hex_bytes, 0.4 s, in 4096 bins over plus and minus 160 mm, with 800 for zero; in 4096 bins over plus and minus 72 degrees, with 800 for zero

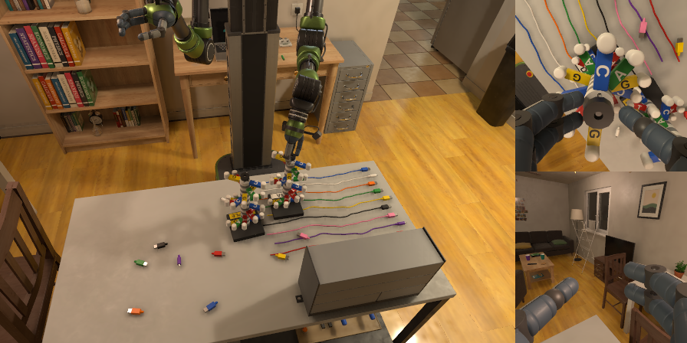R -310 380 862, -42 3 -91, -90 -14 41, 44, tips 0 -31 146, 12 30 147, -12 30 146. L 133 796 853, 0 100 0, -42 0 -91, 34, tips 0 26 145, 12 -25 146, -12 -25 147. Base. Camera 1837, 2 72 70, 100 -2 0

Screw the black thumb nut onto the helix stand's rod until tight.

800800800800800800A638008008008008008008008008008028007ED800800800C848007D37FA80082F7FA8008327FB800800800
